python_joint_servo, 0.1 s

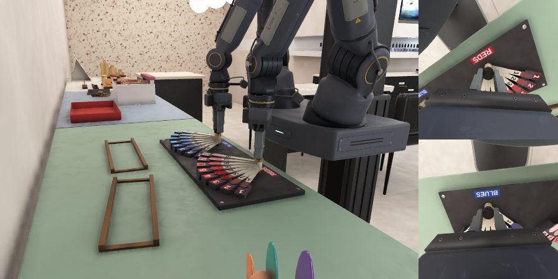R joints -64 55 -58 137 64 28 137, 289 -134 72, 0 0 -100, 1 100 0, 24. L joints 6 37 23 138 -72 35 -134, 287 136 71, 0 0 -100, 59 81 0, 24. Torso joints 532. Base. Camera 701 832 330, -35 -90 -27, -93 36 1
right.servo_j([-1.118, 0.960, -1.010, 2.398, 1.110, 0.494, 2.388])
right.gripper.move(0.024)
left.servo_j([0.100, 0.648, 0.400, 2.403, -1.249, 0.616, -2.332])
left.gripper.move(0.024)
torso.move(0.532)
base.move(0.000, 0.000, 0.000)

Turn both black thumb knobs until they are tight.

right.servo_j([-1.166, 1.038, -1.083, 2.397, 1.206, 0.581, 2.778])
right.gripper.move(0.036)
left.servo_j([0.176, 0.674, 0.485, 2.401, -1.291, 0.668, -2.764])
left.gripper.move(0.036)
